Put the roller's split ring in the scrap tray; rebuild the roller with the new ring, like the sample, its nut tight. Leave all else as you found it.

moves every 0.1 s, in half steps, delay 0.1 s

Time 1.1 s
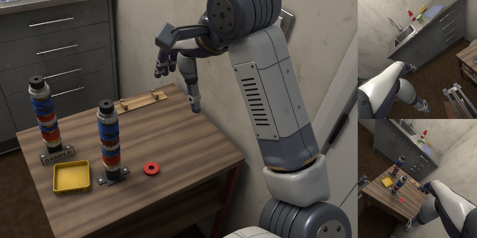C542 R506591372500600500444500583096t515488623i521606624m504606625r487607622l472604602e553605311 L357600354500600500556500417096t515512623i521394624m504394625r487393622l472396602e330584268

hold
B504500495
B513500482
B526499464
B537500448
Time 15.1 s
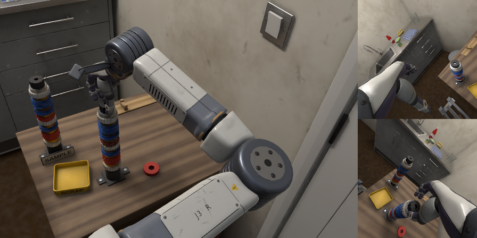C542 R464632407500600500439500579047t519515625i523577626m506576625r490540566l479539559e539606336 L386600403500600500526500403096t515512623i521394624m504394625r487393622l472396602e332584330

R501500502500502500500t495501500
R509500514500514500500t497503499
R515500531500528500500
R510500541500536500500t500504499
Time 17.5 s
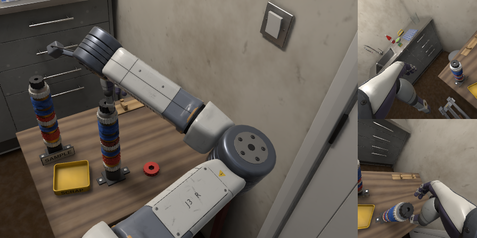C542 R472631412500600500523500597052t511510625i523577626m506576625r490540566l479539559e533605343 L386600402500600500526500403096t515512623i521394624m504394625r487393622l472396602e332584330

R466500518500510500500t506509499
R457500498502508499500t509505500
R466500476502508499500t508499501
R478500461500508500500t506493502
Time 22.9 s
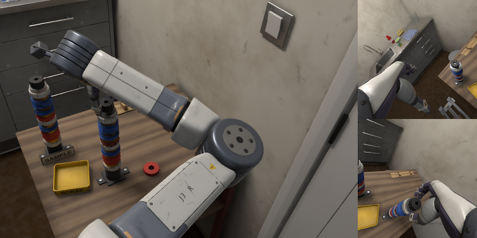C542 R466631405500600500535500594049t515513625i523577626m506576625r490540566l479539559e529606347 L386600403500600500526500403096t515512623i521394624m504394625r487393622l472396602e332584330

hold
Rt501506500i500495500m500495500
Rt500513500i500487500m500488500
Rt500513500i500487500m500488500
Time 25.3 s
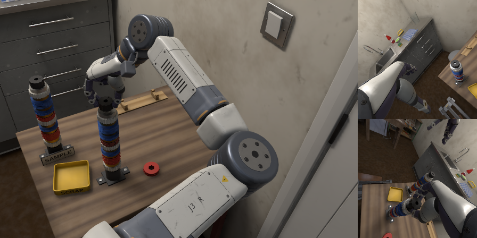C542 R465630405500600500402500518028t514525624i524568625m506568624r490543556l478542551e535607341 L386600403500600500526500403096t515512623i521394624m504394625r487393622l472396602e332584330

hold
R503492501500502500500
R505486502500504500500
R516482509500512500500t503516496
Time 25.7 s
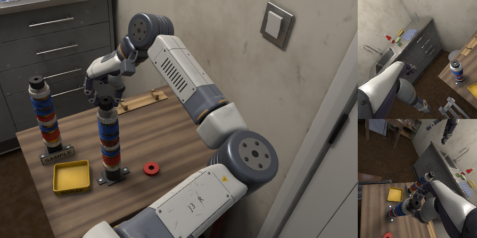C542 R466629405500600500402500519028t514526624i524568625m506568624r490543556l478542551e535607342 L386600403500600500526500403096t515512623i521394624m504394625r487393622l472396602e332584330

R529484517500522500500
R541488526500530500500
R549492529500534500500
R549496531500536500500
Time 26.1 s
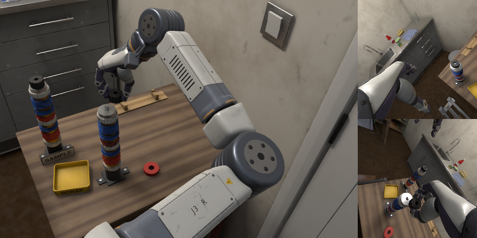C542 R472626409500600500406500535028t515525624i524568625m506567624r490543556l478542551e537606340 L386600403500600500526500403096t515512623i521394624m504394625r487393622l472396602e332584330

R549498531502536499500
R549514529502536499500
R551532529500538500500
R548560527500538500500
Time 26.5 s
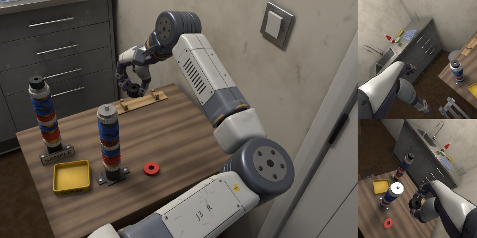C542 R483628416500600500419500559028t515525624i524568625m506567624r490543556l478542551e540605336 L386600403500600500526500403096t515512623i521394624m504394625r487393622l472396602e332584330

R546580528500536500500
R544592529500536500500
R546594528500536500500
R546596528501536497500
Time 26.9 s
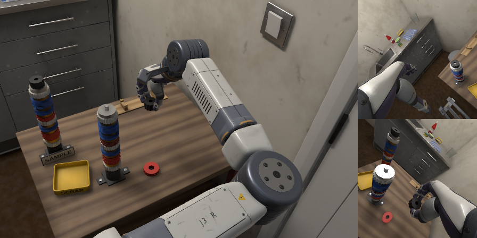C542 R493645422499600499438500579028t515525624i524568625m506567624r490543556l478542551e543608332 L386600403500600500526500403096t515512623i521394624m504394625r487393622l472396602e332584330

R546596528501538497500e504512492
R546596528502538499500e501510497
R546594528500536500500
R546594528500536500500
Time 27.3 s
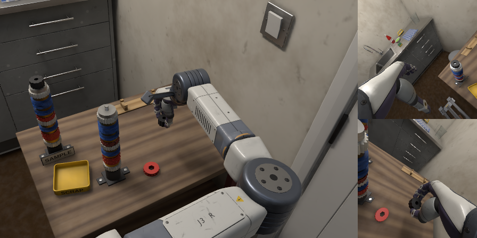C542 R504668429500600500465500594028t515525624i524568625m506567624r490543556l478542551e543613330 L386600403500600500526500403096t515512623i521394624m504394625r487393622l472396602e332585330

R544594527502536499500
R538592524502534499500
R533588522500530500500
R522578515500518500500
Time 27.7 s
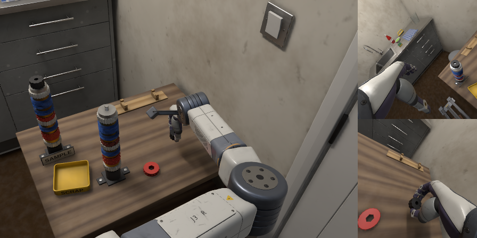C542 R512685433500600500486500599028t515525624i524568625m506567624r490543556l478542551e541617333 L386600403500600500526500403096t515512623i521394624m504394625r487393622l472396602e332584330

R513568506502510499500
R505550502
R500536500
R500520500
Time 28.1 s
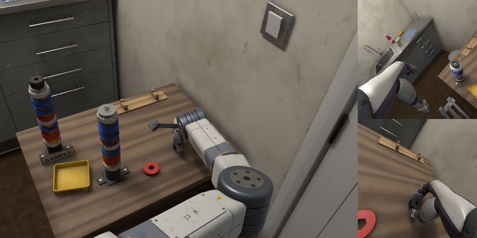C542 R514698435500600500493500600028t515525624i524568625m506567624r490543556l478542551e538623335 L386600403500600500526500403096t515512623i521394624m504394625r487393622l472396602e332584330

R500510500499500498500
hold
hold
hold
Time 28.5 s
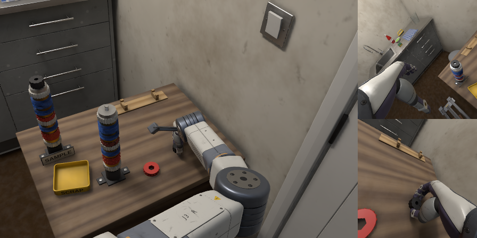C542 R514700435500600500493500600028t515525624i524568625m506567624r490543556l478542551e537624336 L386600403500600500526500403096t515512623i521394624m504394625r487393622l472396602e332584330

R500500500
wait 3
R500502500t501508498i499495499m500497499
Rt501500500i500499500m500499500
Rt500498500i500502500m500502500
R500496500t500496500i500504500m500505500
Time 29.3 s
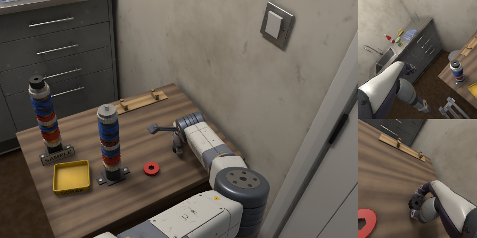C542 R514700435500600500493500600030t516524624i524569625m506568625r490543556l478542551e537624336 L386600403500600500526500403096t515512623i521394624m504394625r487393622l472396602e332584330

R500488500t499493500i500508500m500509500r500499502l500499501
R500476500t499498500i500502500m500503500
R497458497500498500500t500491500i500510500m500510500r500498506l500498505
R489438493500494500500r500499504l500499504
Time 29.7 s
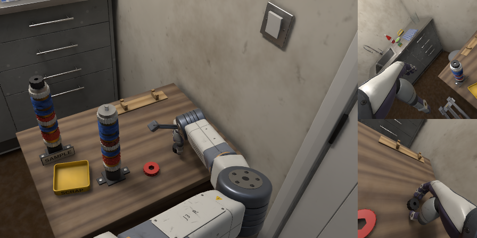C542 R514695435500600500493500600042t515518624i524575625m506575625r490542558l478540552e538622335 L386600403500600500526500403096t515512623i521394624m504394625r487393622l472396602e332584330

R476422485500490500500t500493500l501499506
R465408479500486500500r500498503e522460484
R458404472498482501500m500501501r500498503l501500504
R456402471498480501500i499500500r500499503l500500502
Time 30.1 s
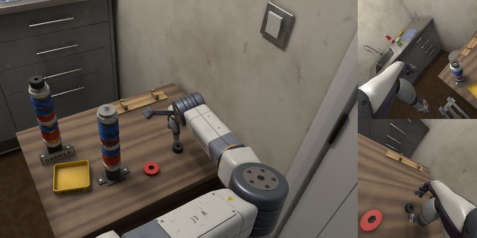C542 R509679432501600501485500599056t515512624i524582625m506582625r490540563l479539558e541617332 L386600403500600500526500403096t515512623i521394624m504394625r487393622l472396602e332584330

R452400473498480501500r500500502
R452398473500480500500
R454400472501480502500r500501501
R454400472499480503500r500501501
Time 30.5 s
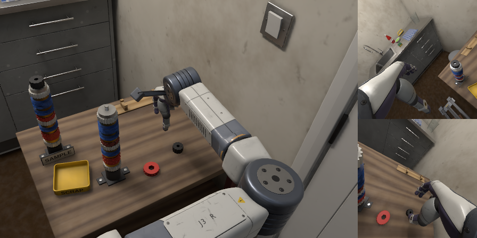C542 R499658425501600501471500596057t515511624i523582625m506583626r490539565l478539559e544611329 L386600403500600500526500403096t515512623i521394624m504394625r487393622l472396602e332584330

R454400472498480501500
R451400471500480500500
R449406469500480500500
R444416467498476501500e491480516
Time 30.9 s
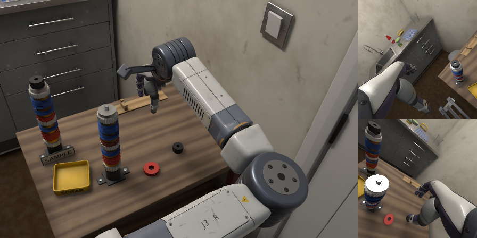C542 R487634418500600501455499589057t515511624i523582625m506583626r490540566l478539559e544606331 L386600403500600500526500403096t515512623i521394624m504394625r487393622l472396602e332584330

R433446460498472501500
R424474453498470501500
R424504453498470501500
R432520458500474500500
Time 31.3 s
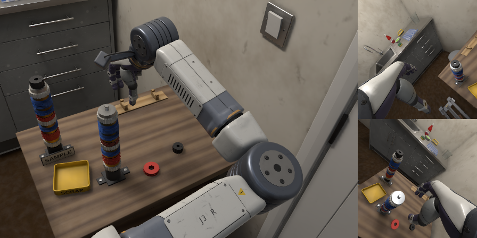C542 R474627410500600500440500580057t515511624i523582625m506583626r490540566l478539559e542605333 L386600403500600500526500403096t515512623i521394624m504394625r487393622l472396602e332584330

R454534472500482500500
R476542487
R492536496
R499522498500498500500t500506500i500494500m500494500
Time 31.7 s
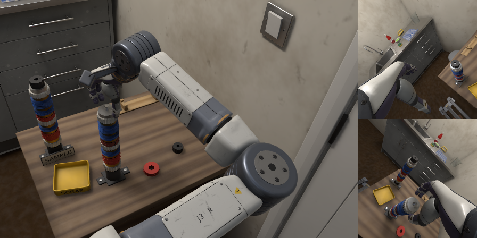C542 R466634405500600500431500573057t515511624i523582625m506583626r490540566l478539559e541607334 L386600403500600500526500403096t515512623i521394624m504394625r487393622l472396602e332584330

R502510499t500512500i500488500m500488500
R500504500t500512500i500488500m500487500
Rt500511500i500489500m500492500
Rt500499500i500499500m500498499
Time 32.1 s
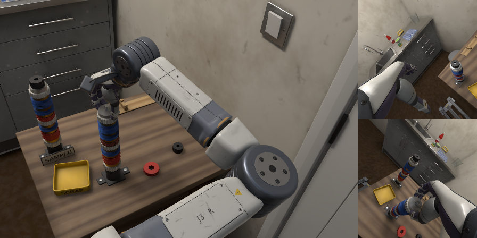C542 R466636405500600500431500572038t515520624i524572626m506574626r490540566l478539559e541607334 L386600403500600500526500403096t515512623i521394624m504394625r487393622l472396602e332584330

Rt501505499i500497499m500496498r500500499l501500499
Rt502512497i499495498m500493497r500500497l501500497
Rt502517496i499492498m500490497
Rt502515497r500500497
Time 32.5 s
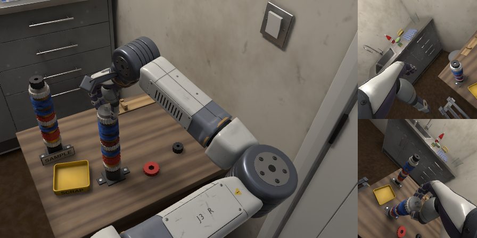C542 R465636405500600500431500572037t515522624i524572625m506574626r490540563l479539557e541608334 L386600403500600500526500403096t515512623i521394624m504394625r487393622l472396602e332584330

R502496499t502516497i499490498m500488497r500500497l500500498
R502492499l501500498
R502480499r500500497l501501498
R500466500m499488496r500500497l500501498
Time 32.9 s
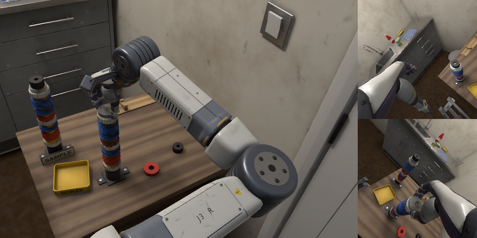C542 R466635405501600500431500572035t515522624i524571625m507572626r491540560l479539555e541607334 L386600403500600500526500403096t515512623i521394624m504394625r487393622l472396602e332584330

R499460498
R499466498m500492497r500501497l500500498
R500478500
Rt501517496l500501498
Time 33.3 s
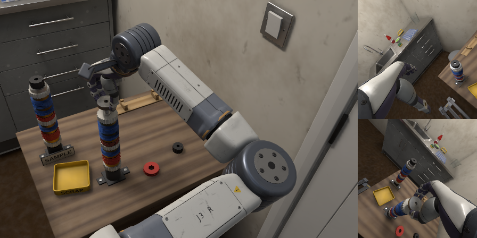C542 R466628405500600500431500572035t516521624i524571625m506571625r491541557l479540552e540606335 L386600403500600500526500403096t515512623i521394624m504394625r487393622l472396602e332584330

R500498500r499501499
hold
hold
R514498510500504500500r500502499l500501500
R533496522500510500500
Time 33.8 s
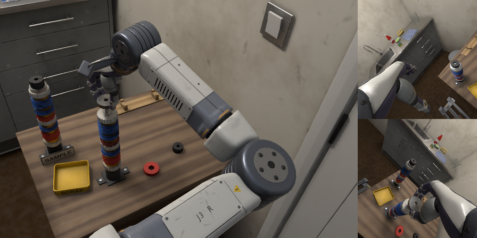C542 R466628405500600500431500572035t516521624i524571625m506571625r490542556l478541551e540606336 L386600403500600500526500403096t515512623i521394624m504394625r487393622l472396602e332584330

R560496538500516500500e510490488
R578500546500520500500
R583516549501520502500
R576542545500518500500
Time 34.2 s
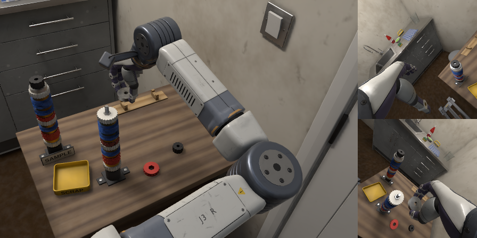C542 R481629415500600500441500581035t516521624i524571625m506571625r490543556l478542551e543605333 L386600403500600500526500403096t515512623i521394624m504394625r487393622l472396602e332584330

R565568538500516500500
R555588536500516500500
R552596532500516500500
R551596531502514499500
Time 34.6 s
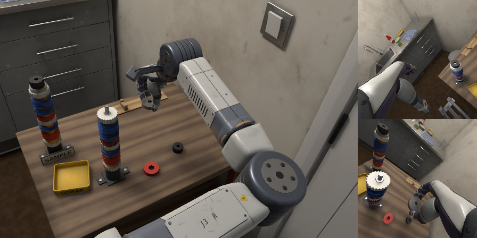C542 R492643422499600499450500587035t516521624i524571625m506571625r490543556l478542551e544607330 L386600403500600500526500403096t515512623i521394624m504394625r487393622l472396602e332584330

R551598531502514499500
R551598531500514500500
R549594531500514500500
R549596531502514499500e489520510
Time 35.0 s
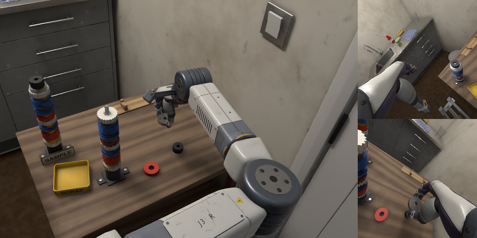C542 R504664428499600499459500591035t516521624i524571625m506571625r490543556l478542551e544612330 L386600403500600500526500403096t515512623i521394624m504394625r487393622l472396602e332584330

R546596528502514499500
R543590525501512497500
R529586517499508498500
R517572511500504500500
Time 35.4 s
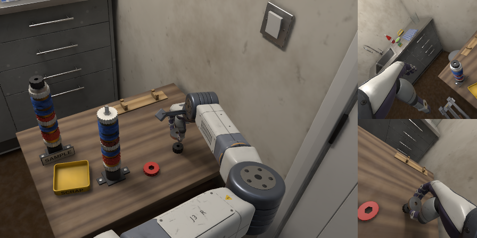C542 R514686434500600500468500595035t516521624i524571625m506571625r490543556l478542551e539620334 L386600403500600500526500403096t515512623i521394624m504394625r487393622l472396602e332584330

R506556504t500517496
R501538502
R500522500
R500510500
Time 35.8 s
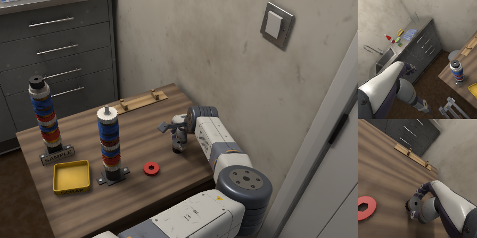C542 R514695435500600500469500595035t515521624i524571625m507572625r490543556l478542551e537623335 L386600403500600500526500403096t515512623i521394624m504394625r487393622l472396602e332584330

hold
R500500500
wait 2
R500500500t500509498i499495499m500496499
Rt500501500i500499500m500499500
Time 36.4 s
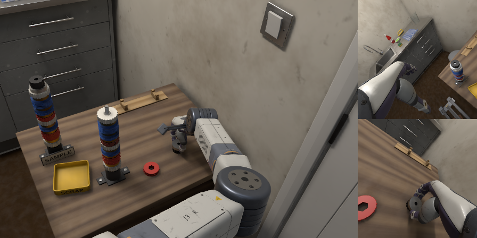C542 R515697435500600500469500595036t515521624i524571625m507572625r490543556l478542551e537624336 L386600403500600500526500403096t515512623i521394624m504394625r487393622l472396602e332584330

Rt500498500i500502500m500502500
R500496500t500496500i500505500m500504500
R500486500t500491500i500511500m500511500r500499502l500499501
R500474500t501491500r500496503l501498505
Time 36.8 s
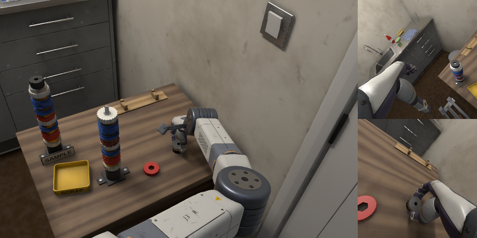C542 R514696435500600500469500595042t514518624i524575625m507575626r490543556l478542551e537624336 L386600403500600500526500403096t515512623i521394624m504394625r487393622l472396602e332584330

R499458498t501494500i500506500m500506500r500499505l500499503
R499446498t500499500r500499503l501498505
R500450500r500501505l500499504
R500466500r500499505
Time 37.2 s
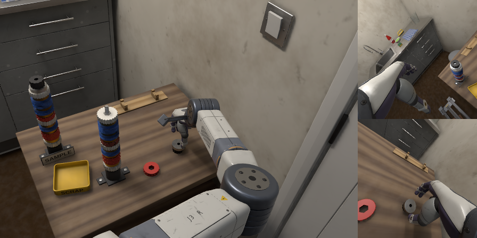C542 R515686435500600500469500595057t515511624i524582625m507583626r490541561l478540556e539621334 L386600403500600500526500403096t515512623i521394624m504394625r487393622l472396602e332584330

R500484500r500499505
R501494502r500500502l501500501
R500500500r500500501l501500501
hold
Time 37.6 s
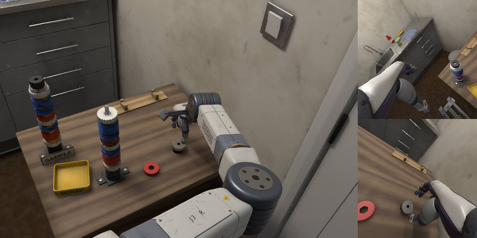C542 R514683435500600500469500595057t515511624i524582625m507583626r490540566l479539559e539619334 L386600403500600500526500403096t515512623i521394624m504394625r487393622l472396602e332584330

hold
Rt500497501i499503501m499495498
Rt500490501i496511501m498481489
Rt500483500i494518500m499468472
Rt501481498i494518498m500468460
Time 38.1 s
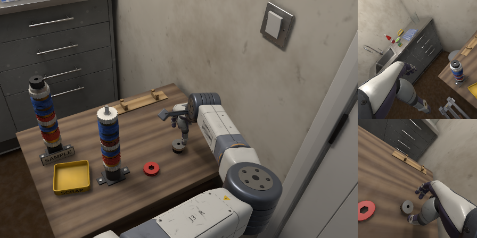C542 R514683435500600500469500595062t515502626i520594627m503563613r490540566l479539559e539619334 L386600403500600500526500403096t515512623i521394624m504394625r487393622l472396602e332584330

Rt501486497i495512497m503481462
Ri497505498
Rt500497499m500499491
Rm500500497
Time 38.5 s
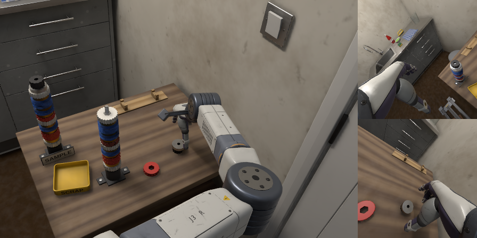C542 R515683435500600500469500595071t515489623i516605624m506544576r490540566l479539559e539619334 L386600403500600500526500403096t515512623i521394624m504394625r487393622l472396602e332584330

hold
hold
R492490496498500505500t500516502i500489501
R483478489496500512500t500517502i500488501
R473462478495500521500t500515501i500487501
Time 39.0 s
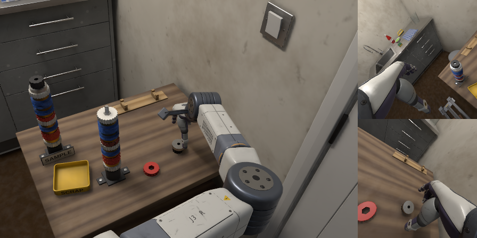C542 R513682434497600499469500595061t515495624i515598626m506544575r490540566l479539559e540619334 L386600403500600500526500403096t515512623i521394624m504394625r487393622l472396602e332584330

R461450469491500529500t500504500i500497500e517480483
R454442466489498534500t500505500i500494500m500500499
R452438466489498536500i500497500
R451438464487498536500i500496500
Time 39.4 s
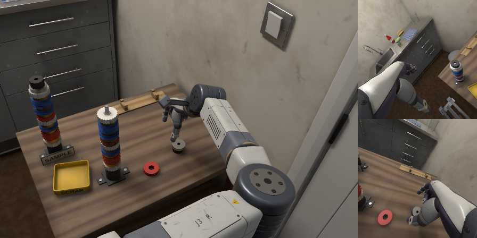C542 R504671428477597493468500595046t515506625i515588626m506544574r490540566l479539559e543616330 L386600403500600500526500403096t515512623i521394624m504394625r487393622l472396602e332584330

R451440464487500534500t500502500i500497500
R451440464487500536500t500509500i500491500m500499498r500500498l500500498
R451440462487498536500t500501500i500498500m500499500r499500500l500499500
R453440464487498536500t500509499i500492499m500500499r500500499l500500499
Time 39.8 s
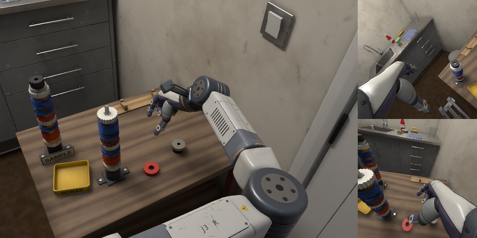C542 R493658420453587484468500595036t515512625i515582626m506544573r490540565l479539558e546613326 L386600403500600500526500403096t515512623i521394624m504394625r487393622l472396602e332584330

R451444464487498536500t500495500i500504500m500500501r500500501l500500501
R449450465488498532500l500500501
R446460468490498527500t500494500
R443478471492500520500m500500501
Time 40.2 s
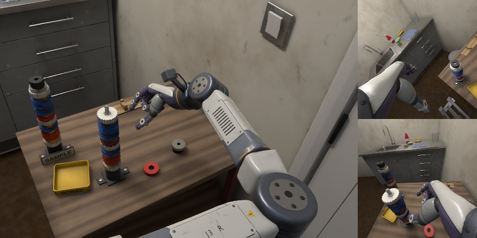C542 R481646412434571477467500594040t515509625i515584626m506543574r490540566l479539559e548612323 L386600403500600500526500403096t515512623i521394624m504394625r487393622l472396602e332584330

R444498475495500510500
R451508481
R461510486
R474508492
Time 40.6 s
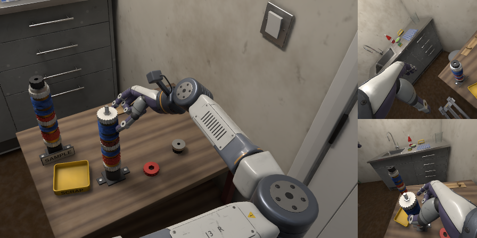C542 R469645407429566475467500594041t515509624i515585626m506543574r490540566l478539559e548612322 L386600403500600500526500403096t515512623i521394624m504394625r487393622l472396602e332584330

R485504495t500506500i500495500
R492502496t500512500i500489500
Ri500489500
Rt500510500i500489500
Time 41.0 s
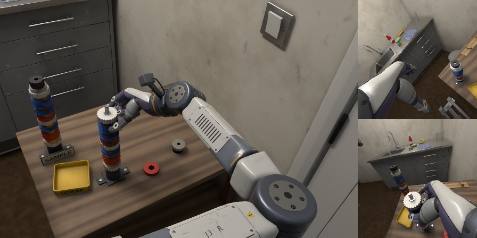C542 R467646406429566475467500594031t515515625i515579626m506543574r490540566l478539559e548613323 L386600403500600500526500403096t515512623i521394624m504394625r487393622l472396602e332584330

Rt500503499i500495499m500500499
Rt501509498i501489498m500500497r500500497l501501498
R500502500t501516497i502483496
Ri502484497m500500497r500500497l501500497
R500498500t501519497i502482497m500500497r500500497l500500498
R500494500m500500497r500500497l500500498
R500484500m500500497r500500497l500500498
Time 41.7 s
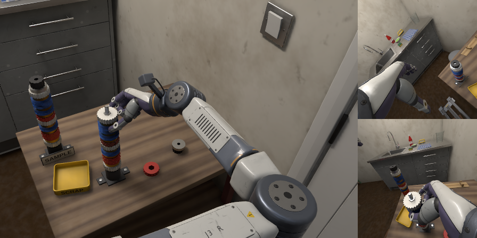C542 R467646406429566475467500594029t515516624i516576625m506543570r490540562l479539556e548613323 L386600403500600500526500403096t515512623i521394624m504394625r487393622l472396602e332584330

R500464500m500500497r500500497l501501498
R500444500e504480499
R500432500m500500497r500501497l500501498
R500432500
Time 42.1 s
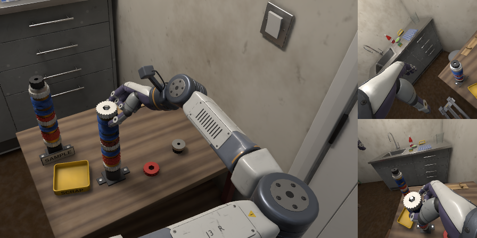C542 R467639406429566475467500594029t514516624i516576626m506543567r490540559l479540554e548611323 L386600403500600500526500403096t515512623i521394624m504394625r487393622l472396602e332584330

R500448500
R500466500m500501498r499501499l500501498
hold
hold
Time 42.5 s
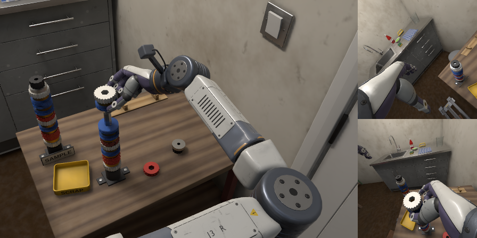C542 R467628406429566475467500594029t514516624i516576626m506544564r490541557l478541552e548609323 L386600403500600500526500403096t515512623i521394624m504394625r487393622l472396602e332584330

Rt503518497m500501499r500502499
R500498500
R499498504
R498498518501506502500
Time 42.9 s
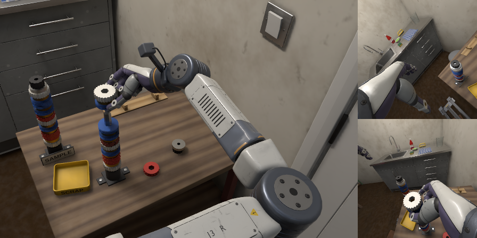C542 R467628406429566475467500594030t515516624i516576626m506545563r490543556l478542551e548608323 L386600403500600500526500403096t515512623i521394624m504394625r487393622l472396602e332584330

R496496537500512500500
R494496568500518500500
R491500588500524500500
R490522586500526500500
